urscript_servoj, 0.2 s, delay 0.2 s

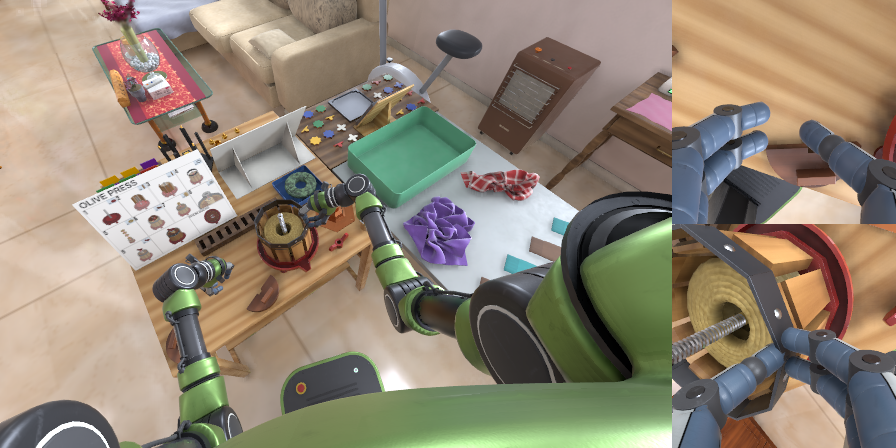R joints 0 13 78 65 -76 98, 597 -68 957, 13 42 -90, -25 -86 -44, 0, tips 0 -7 145, 12 7 146, -12 7 146. L joints 11 -7 101 34 -69 109, 489 249 901, 14 9 -99, 62 -78 2, 21, tips 0 20 146, 12 -18 146, -12 -19 147. Torso joints 767. Base. Camera 99 -19 1757, 49 -14 -86, -28 -96 0
servoj([0.0059, 0.2355, 1.3673, 1.1367, -1.3266, 1.7047]) # right
rq_move(255) # right
set_thumb([0.000, -0.007, 0.145]) # right
set_index([0.012, 0.007, 0.146]) # right
set_middle([-0.012, 0.007, 0.146]) # right
servoj([0.1914, -0.1196, 1.7662, 0.6006, -1.2035, 1.8970]) # left
rq_move(212) # left
set_thumb([0.000, 0.020, 0.146]) # left
set_index([0.012, -0.018, 0.146]) # left
set_middle([-0.012, -0.019, 0.147]) # left
set_torso([0.767])
set_base([0.000, 0.000, 0.0000])

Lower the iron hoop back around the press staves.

servoj([0.0098, 0.2373, 1.3322, 1.1530, -1.3153, 1.6706]) # right
set_thumb([0.000, 0.016, 0.131]) # right
set_index([0.012, -0.009, 0.138]) # right
set_middle([-0.012, -0.010, 0.137]) # right
rq_move(211) # left
set_thumb([0.000, 0.020, 0.145]) # left
set_middle([-0.012, -0.018, 0.147]) # left
set_base([0.000, 0.000, 0.0004])
